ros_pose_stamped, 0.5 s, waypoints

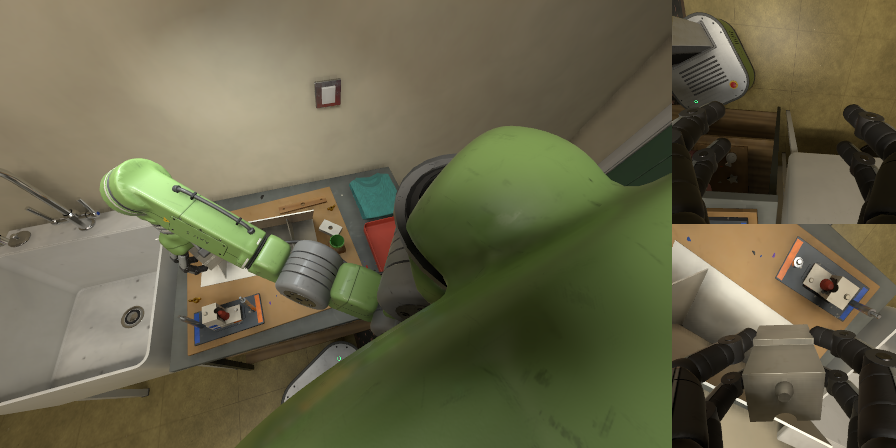R 487 -2 292, 2 -1 -100, -14 99 -1, 42, tips 18 -29 146, 18 29 146, -18 29 146, -18 -29 146. L 143 432 164, 0 0 -100, 42 91 0, 101, tips 18 58 147, 18 -58 147, -18 -58 147, -18 59 147. Base. Camera 80 -51 842, 40 -37 -84, -68 -73 0
right_pose: {position: {x: 0.4867, y: -0.0022, z: 0.2916}, orientation: {x: -0.069, y: 0.998, z: -0.007, w: 0.008}}
right_gripper: {position: 0.0417}
right_thumb: {thumb_x: 0.0183, thumb_y: -0.0289, thumb_z: 0.1460}
right_index: {index_x: 0.0184, index_y: 0.0287, index_z: 0.1462}
right_middle: {middle_x: -0.0184, middle_y: 0.0288, middle_z: 0.1461}
right_ring: {ring_x: -0.0184, ring_y: -0.0289, ring_z: 0.1462}
left_pose: {position: {x: 0.1426, y: 0.4324, z: 0.1640}, orientation: {x: -0.213, y: -0.977, z: -0.001, w: 0.000}}
left_gripper: {position: 0.1006}
left_thumb: {thumb_x: 0.0184, thumb_y: 0.0583, thumb_z: 0.1471}
left_index: {index_x: 0.0184, index_y: -0.0582, index_z: 0.1470}
left_middle: {middle_x: -0.0184, middle_y: -0.0578, middle_z: 0.1473}
left_ring: {ring_x: -0.0184, ring_y: 0.0586, ring_z: 0.1468}
base: {forward: 0.0000, left: 0.0000, turn_left: 0.000}

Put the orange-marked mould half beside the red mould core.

right_pose: {position: {x: 0.4865, y: -0.0010, z: 0.2912}, orientation: {x: -0.069, y: 0.998, z: -0.009, w: 0.007}}
right_gripper: {position: 0.0272}
right_thumb: {thumb_x: 0.0183, thumb_y: -0.0064, thumb_z: 0.1385}
right_index: {index_x: 0.0184, index_y: -0.0039, index_z: 0.1336}
right_middle: {middle_x: -0.0184, middle_y: -0.0039, middle_z: 0.1336}
right_ring: {ring_x: -0.0184, ring_y: 0.0037, ring_z: 0.1336}
left_pose: {position: {x: 0.1422, y: 0.4334, z: 0.1626}, orientation: {x: -0.213, y: -0.977, z: 0.000, w: 0.001}}
left_thumb: {thumb_x: 0.0184, thumb_y: 0.0581, thumb_z: 0.1471}
left_index: {index_x: 0.0184, index_y: -0.0586, index_z: 0.1469}
left_middle: {middle_x: -0.0184, middle_y: -0.0579, middle_z: 0.1472}
left_ring: {ring_x: -0.0184, ring_y: 0.0583, ring_z: 0.1468}
base: {forward: -0.0295, left: -0.0557, turn_left: 0.000}
